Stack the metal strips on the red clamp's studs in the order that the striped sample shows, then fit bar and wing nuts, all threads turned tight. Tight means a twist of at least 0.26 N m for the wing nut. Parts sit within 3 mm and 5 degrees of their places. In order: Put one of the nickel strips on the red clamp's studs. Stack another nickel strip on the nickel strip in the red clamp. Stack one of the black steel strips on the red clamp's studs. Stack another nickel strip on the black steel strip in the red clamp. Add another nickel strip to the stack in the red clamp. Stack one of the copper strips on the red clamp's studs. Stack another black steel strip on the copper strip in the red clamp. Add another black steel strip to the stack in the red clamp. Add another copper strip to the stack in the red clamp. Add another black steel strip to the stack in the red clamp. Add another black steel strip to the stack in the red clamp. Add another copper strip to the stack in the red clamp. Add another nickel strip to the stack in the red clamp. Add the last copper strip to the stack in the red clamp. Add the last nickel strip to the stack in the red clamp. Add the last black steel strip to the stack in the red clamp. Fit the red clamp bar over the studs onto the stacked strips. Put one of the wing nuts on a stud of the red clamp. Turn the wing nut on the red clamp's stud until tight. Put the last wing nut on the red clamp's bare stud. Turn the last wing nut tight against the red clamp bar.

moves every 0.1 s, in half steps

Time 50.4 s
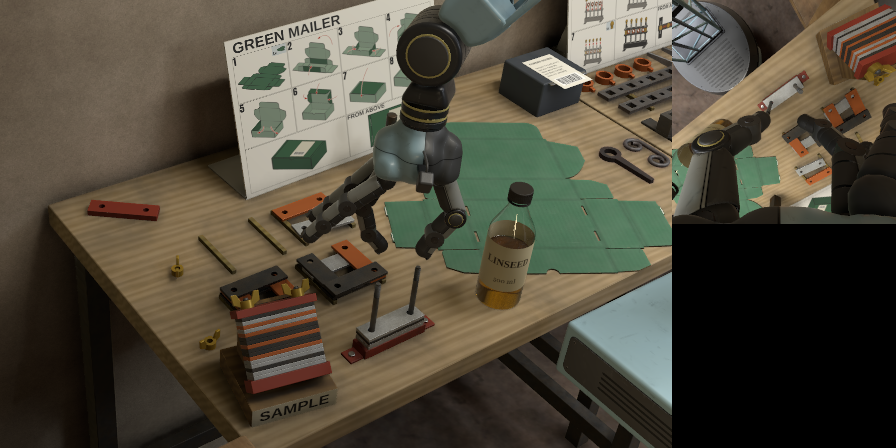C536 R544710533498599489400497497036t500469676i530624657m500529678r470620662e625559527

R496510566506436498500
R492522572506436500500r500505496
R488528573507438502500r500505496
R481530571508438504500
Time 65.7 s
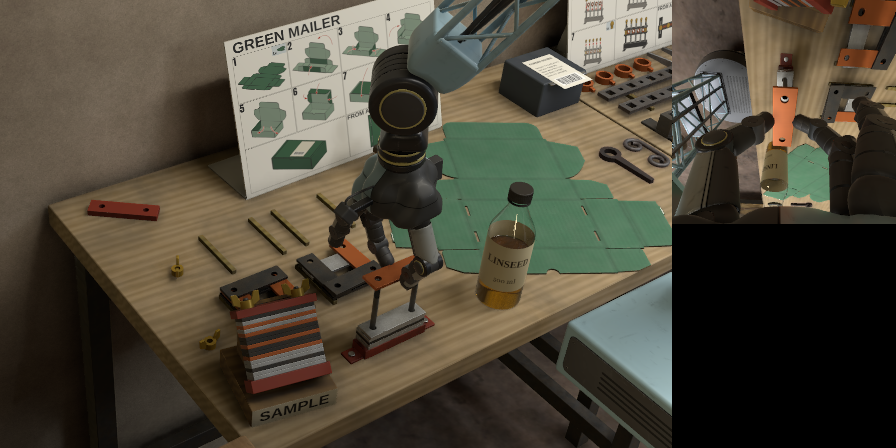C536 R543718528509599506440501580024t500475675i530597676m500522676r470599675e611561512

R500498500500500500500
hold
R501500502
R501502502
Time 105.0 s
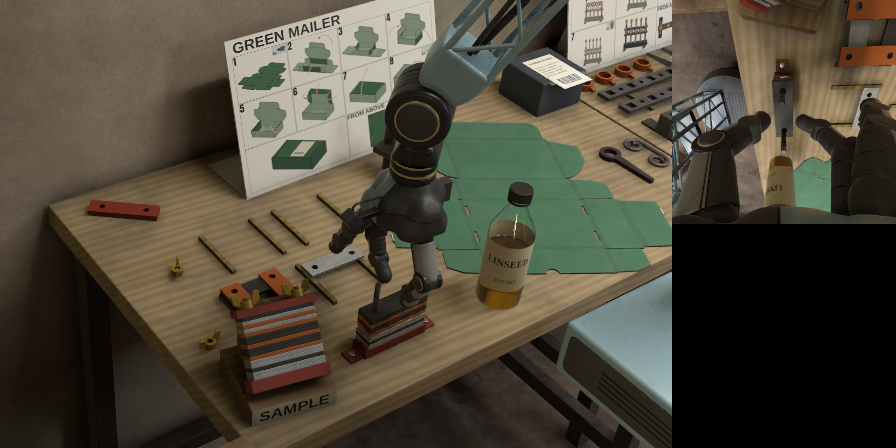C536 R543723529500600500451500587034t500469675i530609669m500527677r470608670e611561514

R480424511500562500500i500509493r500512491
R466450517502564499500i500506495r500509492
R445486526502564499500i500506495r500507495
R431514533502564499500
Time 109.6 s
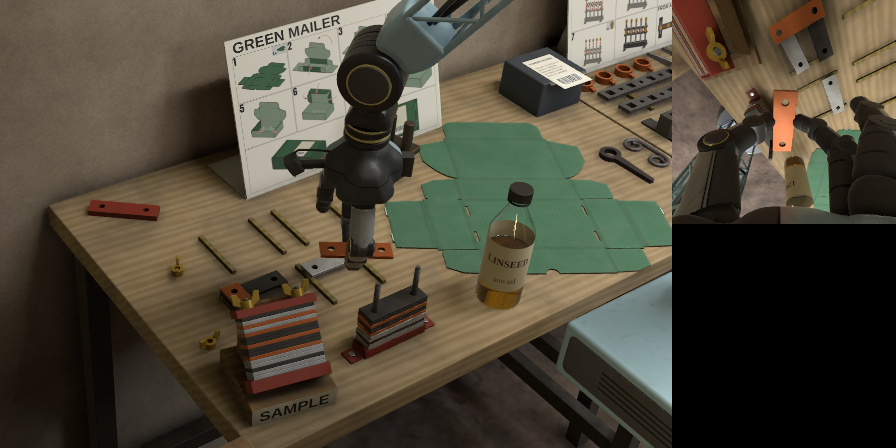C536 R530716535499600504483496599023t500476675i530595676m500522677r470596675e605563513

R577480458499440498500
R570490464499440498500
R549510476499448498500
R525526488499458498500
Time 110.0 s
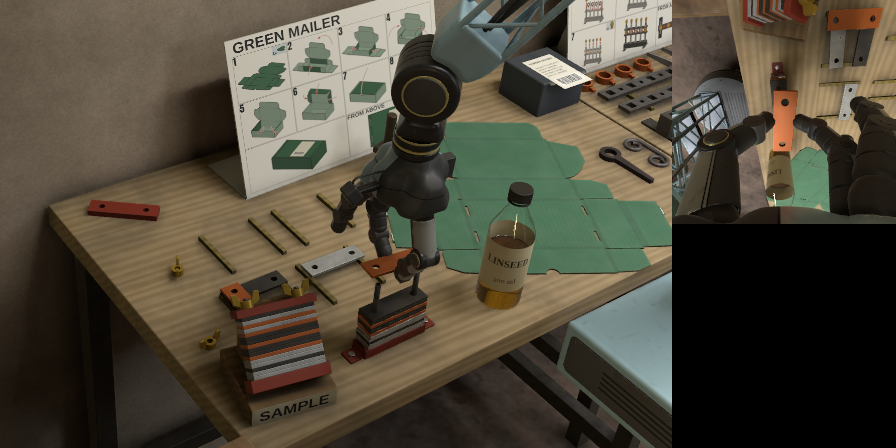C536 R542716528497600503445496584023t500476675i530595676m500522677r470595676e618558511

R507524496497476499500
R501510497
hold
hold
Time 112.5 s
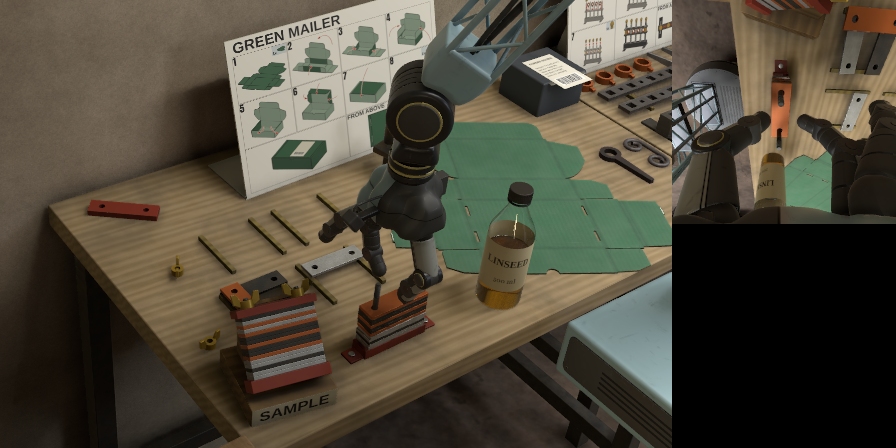C536 R541721530499600504440496580036t500470675i530616664m500529678r470616664e610561513

R470454556t500499501i500511492r500510492
R461496580497500499500i500506495r500506495
R456532590497500497500
R458542589i500502498
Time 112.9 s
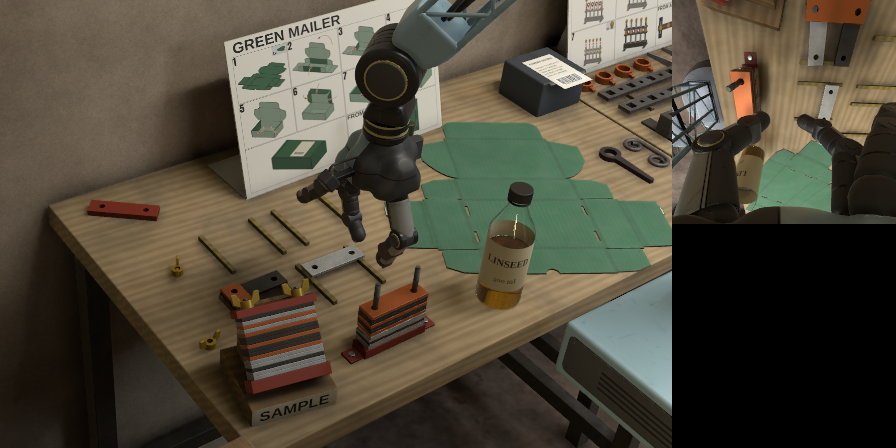C536 R533721546501600501441499580037t500469676i530622659m500529678r470624658e607563520

R461544586498502501500r500501499
R460546584
R461550582
R465554574500500500500
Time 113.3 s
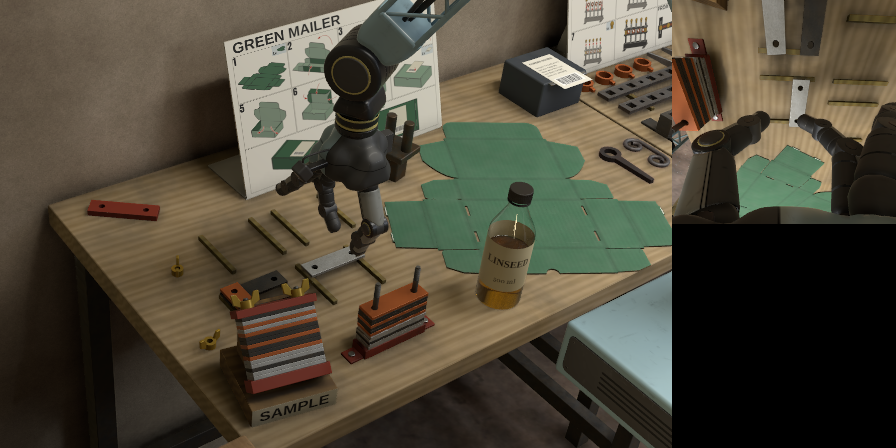C536 R525731563501600500441500581037t500469676i530623659m500529678r470625657e595572532

R476552550
R489546525
R497526505
R500508500
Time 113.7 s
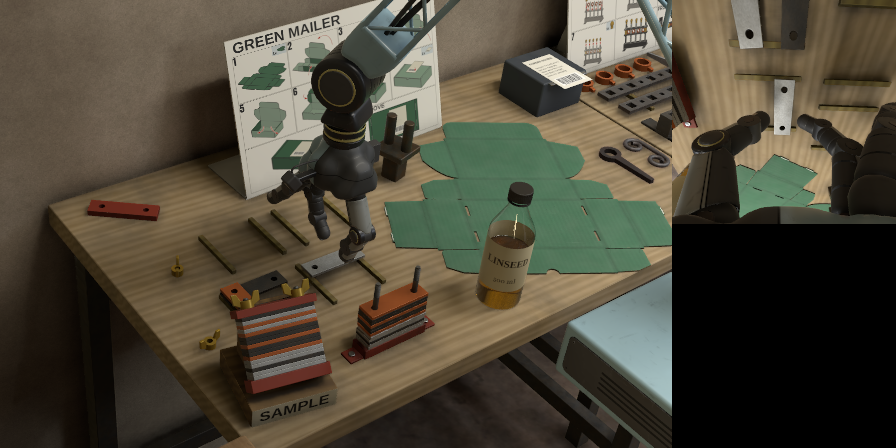C536 R523739568501600500441501581037t500469676i530623659m500529678r470625657e588579538

hold
hold
hold
R499520498498500501500
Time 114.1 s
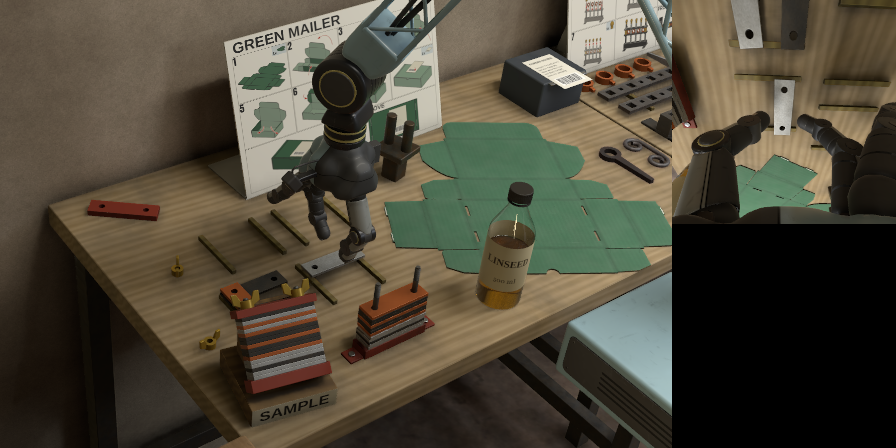C536 R523739568501600500441500581037t500469676i530623659m500529678r470625657e588578538

R501538497
R500544500498500501500
R500532500t500502500i500502498m500499501
R502520499t500506500m500496501
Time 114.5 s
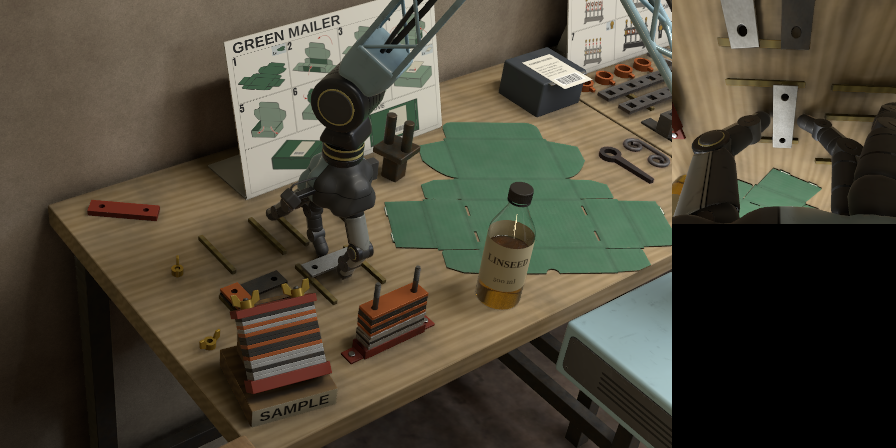C536 R523747568500600499441501581036t500469676i530622659m500528678r470625657e584583541

R502512499t500509500m500492500
R502512499t500506500m500495500
Rt500506500m500494500
Rt500501500m500499500
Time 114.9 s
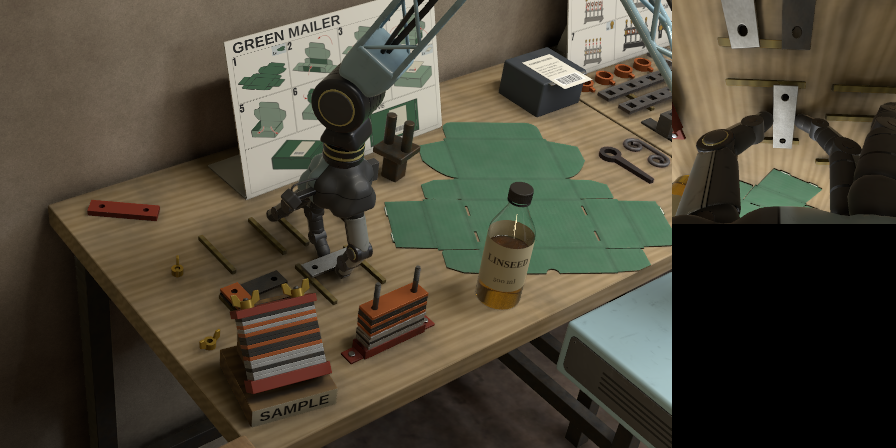C536 R523747568501600499441501581028t500473676i530622659m500525678r470625657e584583541

Rt500508497i500501499m500489496r500497503
Rt500515494i500497502m500479492r500493506
Rt500520493i500494505m500473489r500493506
R499508503i500493506m500475490r500492506
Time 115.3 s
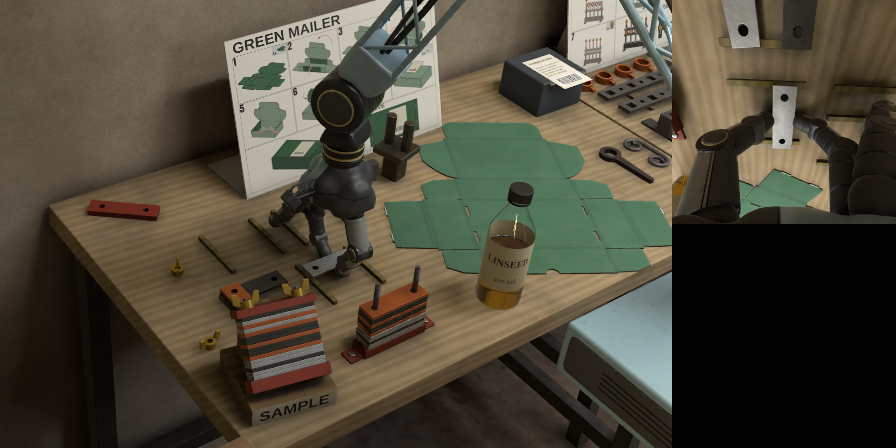C536 R523747567501600498441502581024t500474675i530615665m500522677r470618662e584583542

R499488503t500518494i500494504r500492506
R500462500i500495503r500492506
R503424495i500495503r500492505
R507398489i500493504r500492505
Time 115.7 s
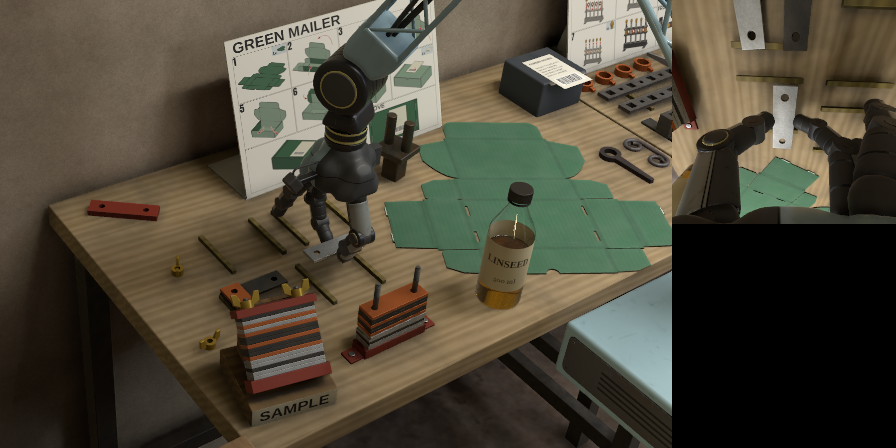C536 R523737567500600499441501581024t500475675i530608670m500522677r470608669e588579539

R516398472i500492504r500492505
R528412449500498500500i500493504r500492505
R539432426i500494503r500493504
R546450414i500494503r500496502
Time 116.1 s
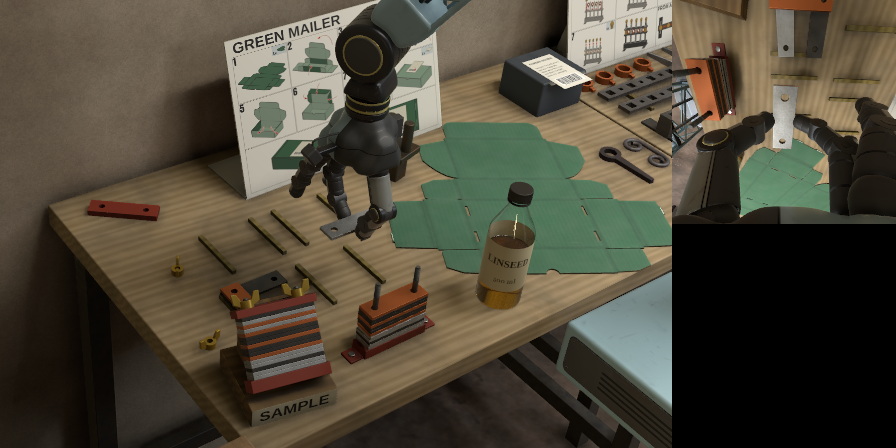C536 R530720555500600499441500580024t500475675i530599674m500522677r470600675e602567528

R549466406
R551470404i500496501r500498501
R551474404
R547480411
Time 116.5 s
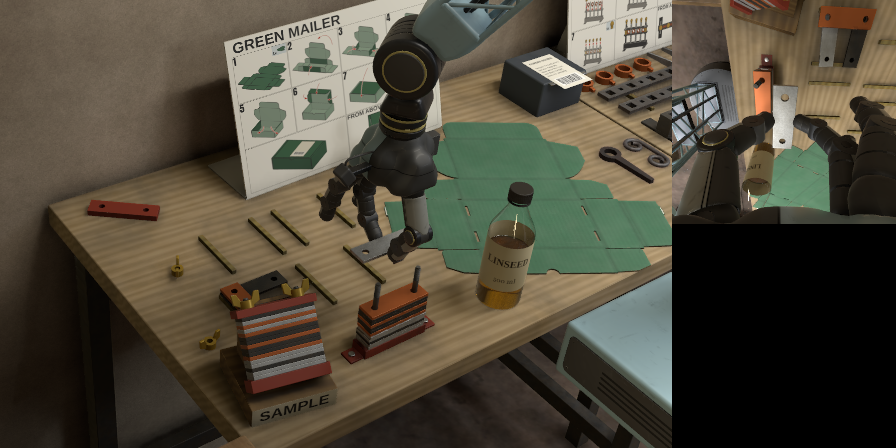C536 R540714535500600500441500580024t500475675i530594676m500522677r470598676e615560517

R532504437
R518526465
R506526487
R501510497
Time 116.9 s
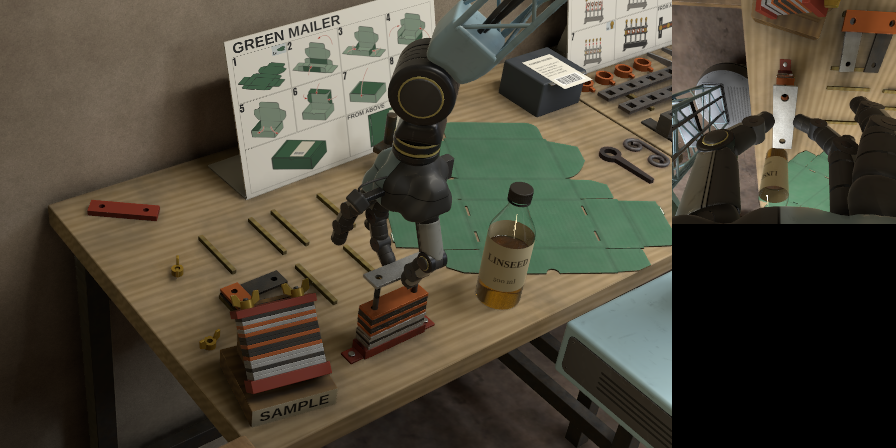C536 R543718528500600499441501580024t500475675i530594676m500522677r470597676e616559514

hold
hold
R498504501500498500500
R500506500
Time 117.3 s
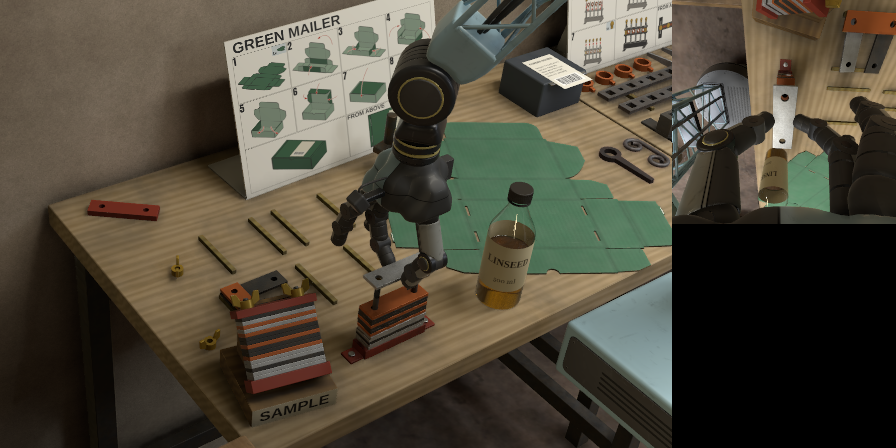C536 R543718528500600499440501580024t500475675i530594676m500522677r470597676e616559514

R500510500
R500514500
R500532500
R501546502
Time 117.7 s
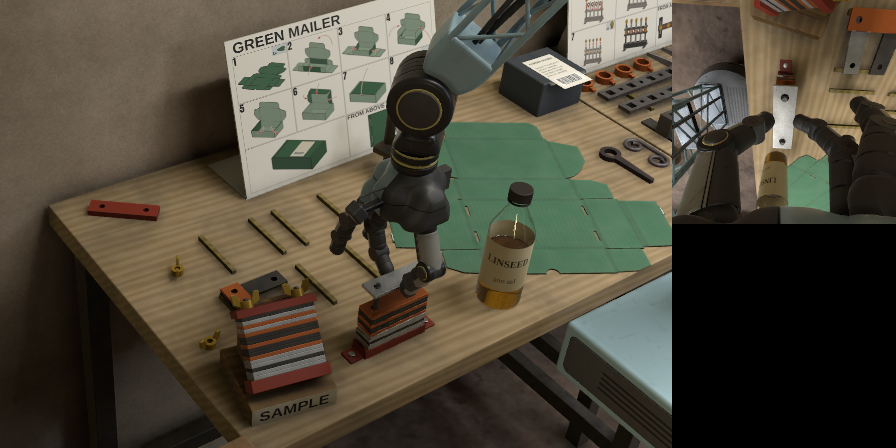C536 R543723528500600499440501580024t500475675i530594676m500522677r470597676e613560515

R500548500
R500536500t500514495m500481493
R502520499t500505499m500493498
R502508499t500499500m500500501
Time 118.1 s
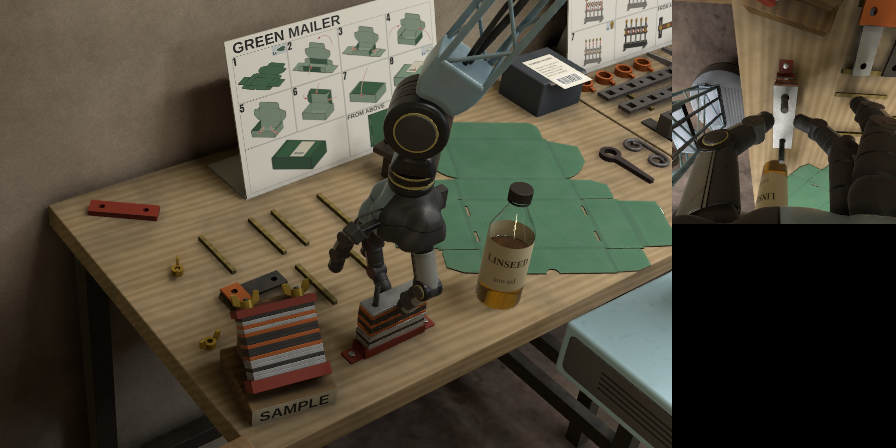C536 R543730529500600499440501580025t500474676i530594676m500523677r470597676e606563517

Rm500500499
Rt500499500m500500499
Rm500500499
Rt500497500i500502499m500502500r500502499
Rt500496500m500503500
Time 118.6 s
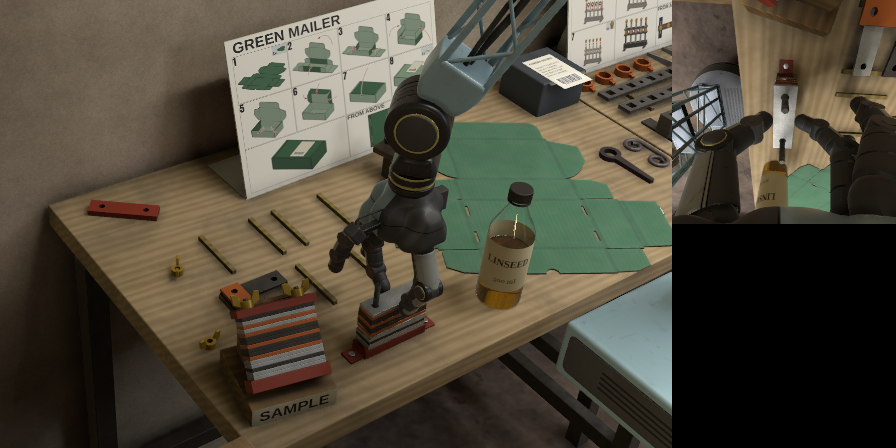C536 R543730528500600499440501580030t500472676i530595675m500525677r470598675e606563517

hold
R500496500i500512494m500502500r500511493
R500478500500504500500i500516491r500516490
R500452500500512500500i500520488m500501501r500516490
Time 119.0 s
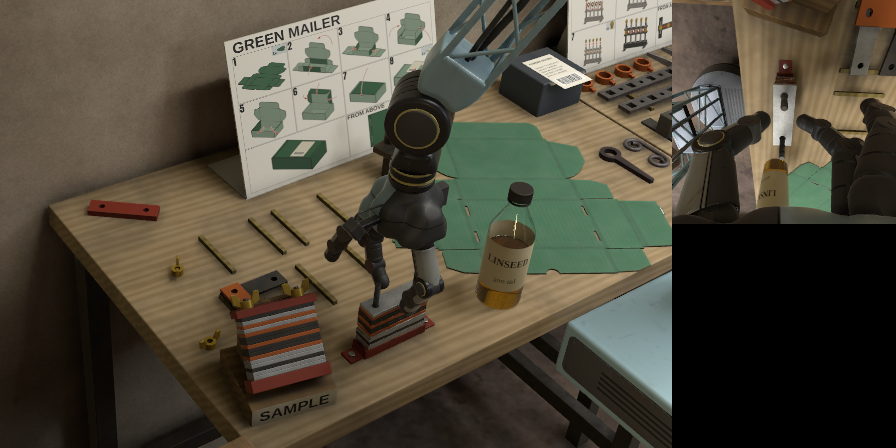C536 R543727528500600499441501581035t500469676i530608669m500528677r470610668e607563517

R500422500500530500500i500517489m500501501r500514490
R496404501500546500500i500512491r500511492
R485410507502556499500i500506495
R470432512502562499500i500502498r500504496
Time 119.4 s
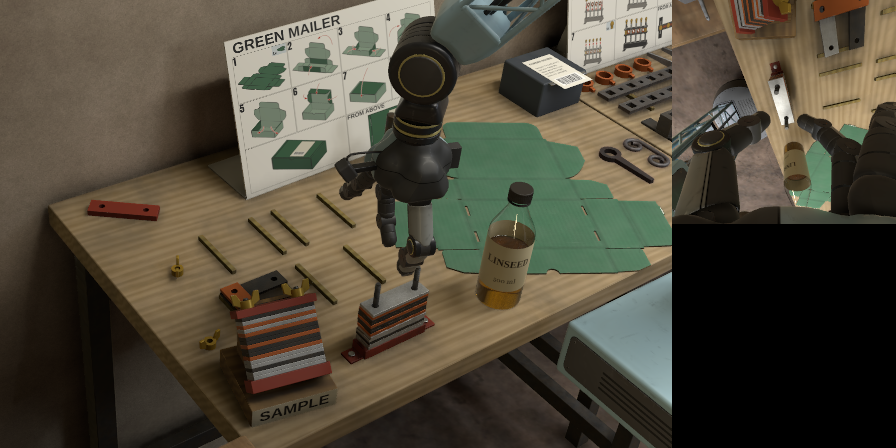C536 R541709529499600500472500596036t500469676i530620661m500529678r470623659e621557511

R444472522502564499500i500505496
R425510529502562499500r500503497
R414540534502556499500i500503497
R410552533502554499500
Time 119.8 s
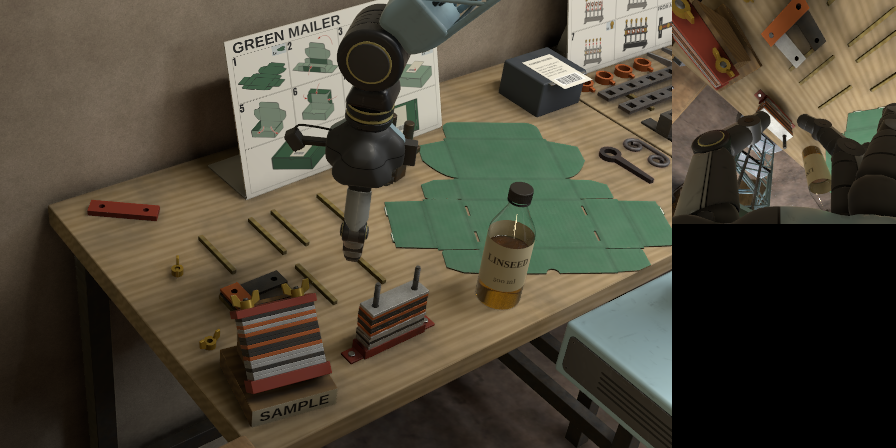C536 R526711535501600501515499599036t500469676i530624657m500529678r470622660e610561512

R410556533502552499500
R409556530503552501500r500504496
R407556518503552501500r500504496
R406556503503552501500
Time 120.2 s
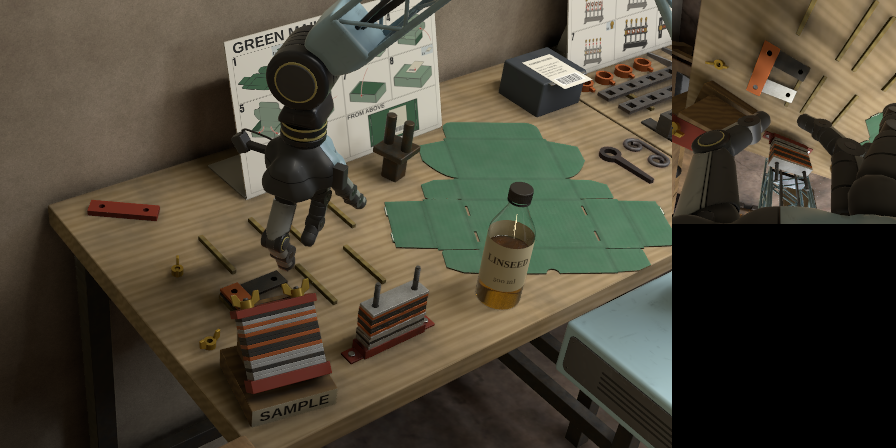C536 R507723540502600502552497585036t500469676i530624657m500529678r470622659e588572514

R408560490503552501500
R416562481503550501500
R444556484501540502500
R473548494501530502500
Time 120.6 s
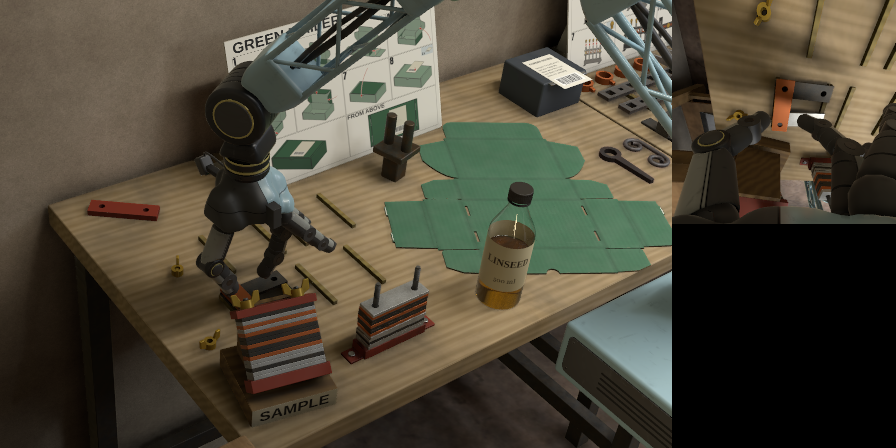C536 R492736537504600502577496564036t500469676i530624657m500529678r470622659e570585510

R494528500501516502500
R500512500501506502500
hold
R502498499
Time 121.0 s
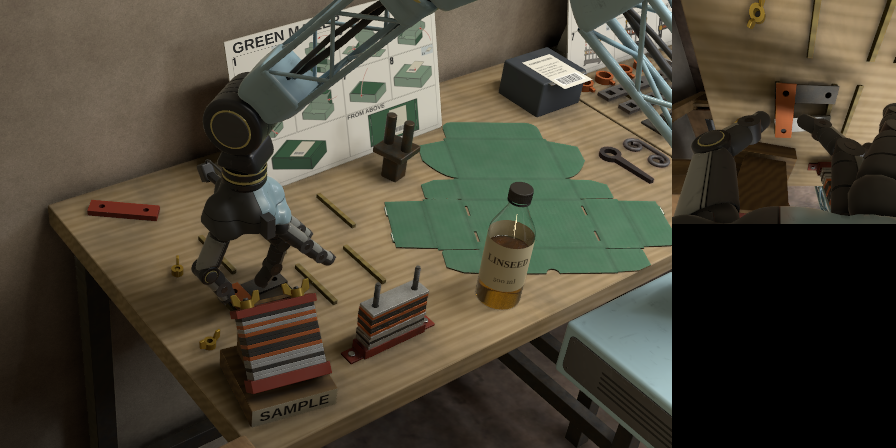C536 R491738537503600502580497560036t500469676i530624657m500529678r470622659e568588509

hold
hold
hold
R503518501
R503534503502498499500
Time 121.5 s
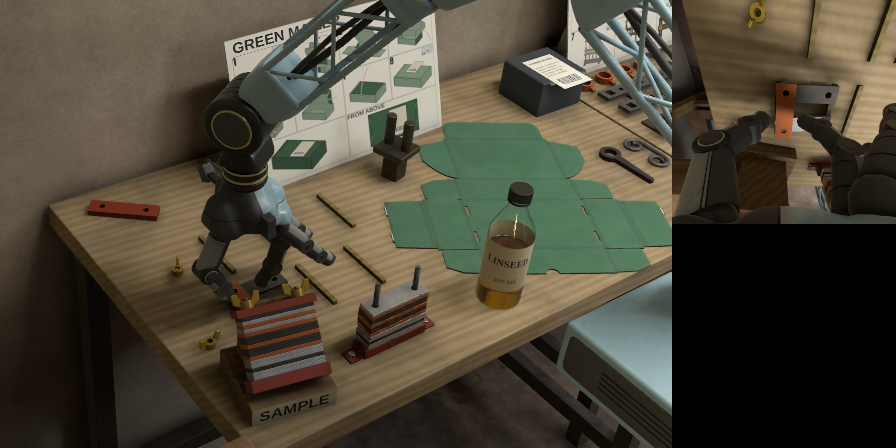C536 R492739537503600502580497560036t500469676i530624657m500529678r470622659e568588509

R503540503
R503530501t500502500m500498500r500503497
R503518501t500505500m500494500
Rt500508500
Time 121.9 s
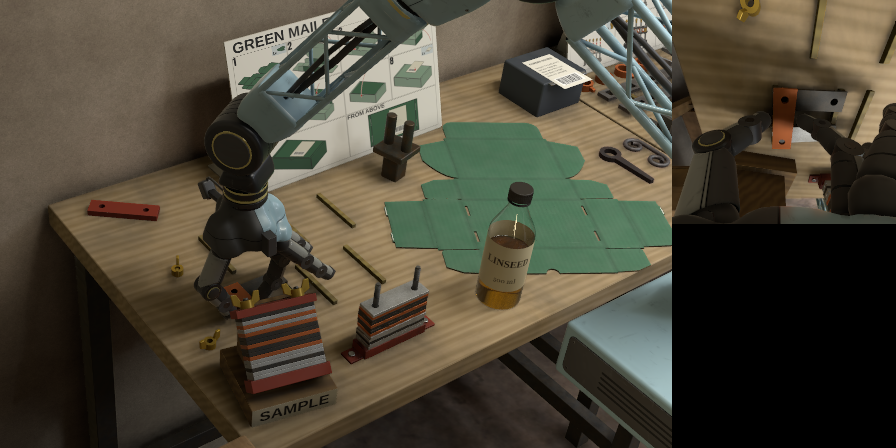C536 R492746538503600503579496561033t500471676i530624657m500527678r470621660e564591509

R500502500t500505500m500494500
R500502500t500501500m500499500
Rt500509497i500497503m500483494r500502498
Rt500520492i500493506m500467485r500498501
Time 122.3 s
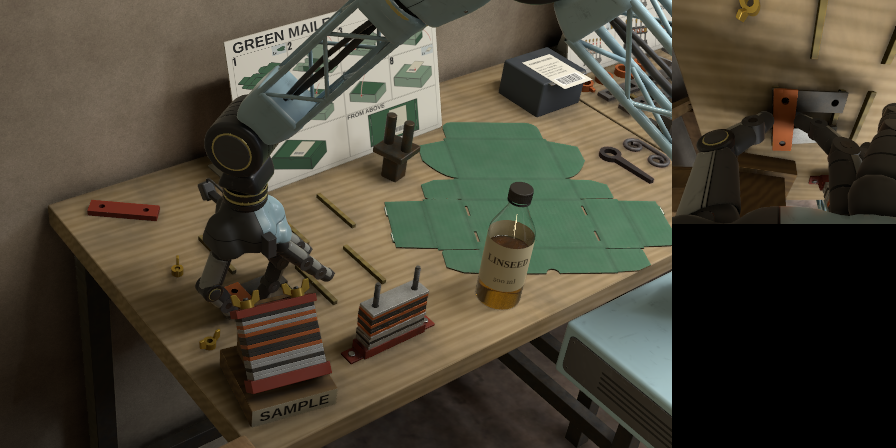C536 R492746538503600503579496561025t500474676i530623658m500522678r470620661e564592509

Rt500528487i500493506m500457477r500495504
Ri500492506r500493505
R500496500t500528487i500492506r500495504
R500476500500494500500t500528488i500492506r500497502
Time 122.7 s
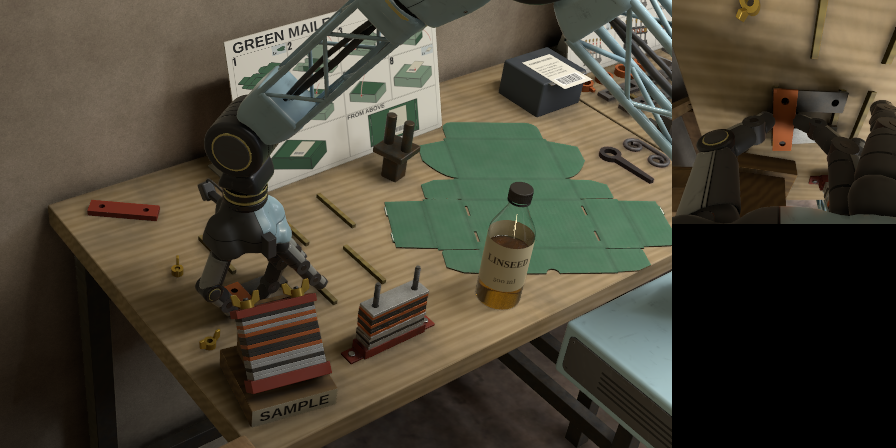C536 R492746538503600503579496561023t500476675i530613666m500522678r470609670e564592509

R500452500501484502500i500492505m500458477
R502422499500466500500i500492505r500499500e547456516
R509404501500448500500i500492505r500501499e558448523
R526408508500438500500i500492504
